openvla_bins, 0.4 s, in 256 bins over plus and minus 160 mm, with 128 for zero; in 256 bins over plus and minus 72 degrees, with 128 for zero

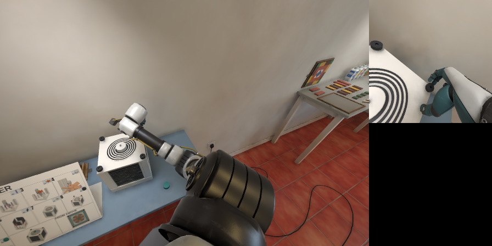R -260 44 800, 0 74 67, -42 -61 67, 60, tips 15 9 125, 23 85 126, 6 83 126, -10 40 66, -21 39 60. Base. Head -64 42. Camera 795, 0 -74 -67

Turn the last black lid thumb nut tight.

127 125 133 128 108 109 126 128 130 128 128 125 128 128 123 128 128 128 128 128 128 128 128 128 128 128 128
